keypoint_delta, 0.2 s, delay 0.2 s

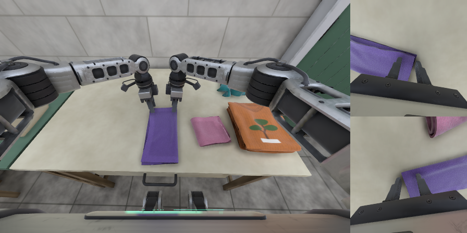R -5 425 395, -10 99 -14, 2 -13 -99, 39. L -111 425 390, 11 99 -13, -3 13 99, 36. Base. Head 0 52. Camera 1236, 0 79 62, 100 0 0

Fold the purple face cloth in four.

R499507499499501501500502501 L500508500 B500500500
